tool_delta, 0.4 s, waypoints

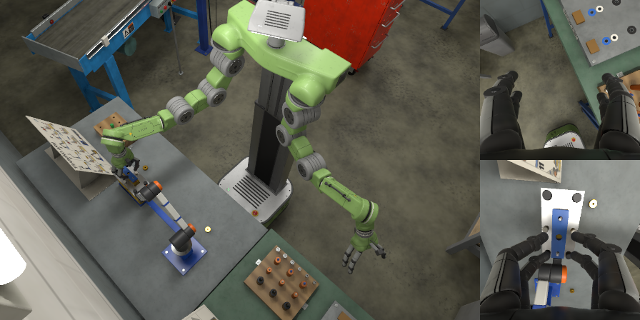R -461 1302 701, -2 100 -2, 61 3 79, 35, tips 19 -25 146, 18 25 146, -18 25 146, -18 -25 147. L 523 1244 298, 23 87 -44, -92 5 -38, 126, tips 18 74 147, 18 -74 147, -18 -74 147, -18 74 147. Base. Camera 1505, 3 86 51, 100 -4 0

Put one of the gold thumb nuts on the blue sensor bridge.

R430547505512497422501t500499500i500500500m500500500r500500500 L500500500i500500500m500500500 B500500500
